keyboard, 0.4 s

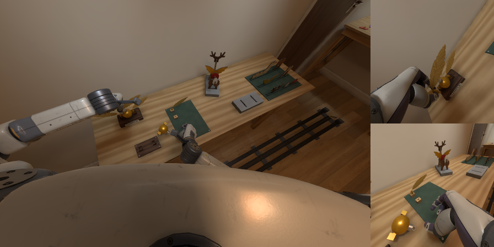R -30 635 295, -53 76 38, 58 0 82, 20, tips 15 22 124, 15 71 125, 6 43 74, -10 40 66, -21 39 60. L -322 521 354, -22 97 -4, 23 1 -97, 0, tips 16 -36 124, 16 -58 125, 7 -45 63, -10 -43 56, -22 -41 51. Base. Head 3 62. Camera 718, 0 88 47, 100 0 0

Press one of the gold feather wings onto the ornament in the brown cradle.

R> a39 f27 w5 q8 j1 x1
